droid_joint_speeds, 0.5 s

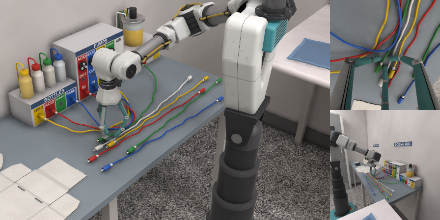R joints 61 28 -92 107 61 -83 -77, 481 -24 795, 0 0 -100, -93 37 0, 25, tips 0 -19 199, 15 9 200, -17 10 199. Torso joints 428. Base. Camera -275 1092 1795, 37 -75 -55, -89 -46 3

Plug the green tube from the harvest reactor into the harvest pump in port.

[-0.01, 0.00, 0.00, -0.02, 0.00, 0.01, -0.02, 1.00, 0.000, 0.017, 0.000, -0.011, -0.006, 0.000, 0.013, -0.008, 0.000, 0.000, 0.000, 0.000, 0.000]
